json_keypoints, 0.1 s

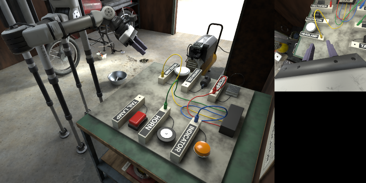R 693 61 201, 64 30 -71, 43 -90 0, 40. Base. Camera 1157 -576 558, -50 61 -61, 80 60 -6
{"arm": {"points": [617.0, 24.9, 286.1, 680.4, 88.6, 201.1, 706.3, 34.2, 201.0]}, "base": [0.0, 0.0, 0.000]}

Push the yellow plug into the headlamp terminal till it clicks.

{"done": true}
